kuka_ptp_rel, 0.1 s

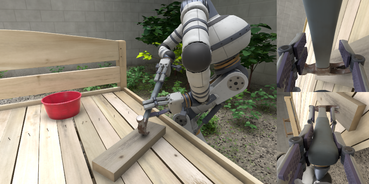R joints 78 13 75 119 3 34 -46, 196 210 216, 3 91 -41, -2 -41 -91, 32. L joints 18 65 93 115 -73 105 -112, 205 379 141, 89 41 -21, -3 -41 -91, 54. Torso joints 306. Camera 14 1058 470, 31 -89 -33, -95 -32 -1

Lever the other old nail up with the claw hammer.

R: GRIP(0.0)
L: GRIP(14.4)
